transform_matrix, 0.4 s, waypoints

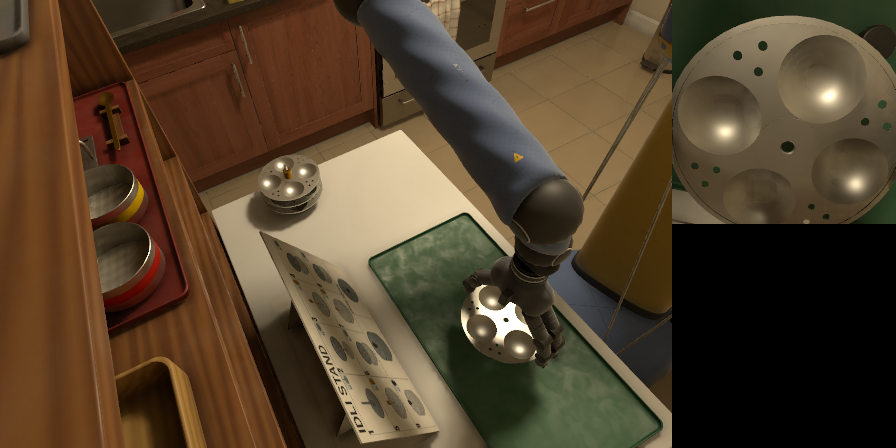R 611 -91 107, 1 -1 -100, 6 100 0, 152, tips 0 -91 173, 15 95 174, -15 94 174. Camera 1028 28 912, -33 -52 -79, -76 64 -11
matrix: -0.998 0.060 0.010 0.611 0.060 0.998 -0.005 -0.091 -0.010 -0.005 -1.000 0.107; gripper: 0.152; thumb: 0.000 -0.091 0.173; index: 0.015 0.095 0.174; middle: -0.015 0.094 0.174

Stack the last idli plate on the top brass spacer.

matrix: -0.985 0.170 0.008 0.618 0.170 0.985 -0.010 -0.190 -0.010 -0.008 -1.000 0.127; gripper: 0.148; thumb: 0.000 -0.081 0.176; index: 0.015 0.087 0.178; middle: -0.015 0.086 0.177
